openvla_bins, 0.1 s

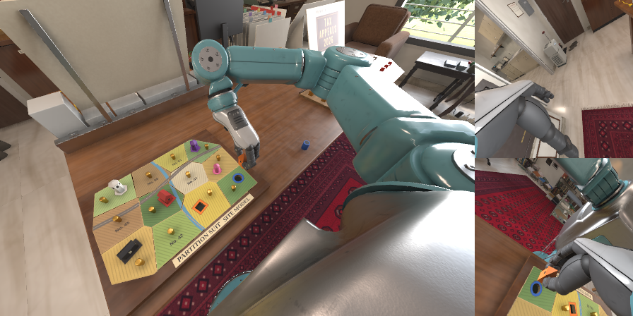R 17 0 414, 1 63 78, 54 65 -54, 15, tips 15 31 124, 24 60 126, 7 62 126. L -389 432 -181, 0 62 78, 98 16 -13, 96, tips 15 12 123, 21 -106 124, 4 -106 125. Base. Head -39 52. Camera 436, 0 -62 -78

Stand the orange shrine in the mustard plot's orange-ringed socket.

112 138 120 128 119 115 1 128 128 128 128 128 128 128 128 128 128 128 128 128 128 128 255 128 128 128 128 128 128 128 128 128 128 128 128 128 128
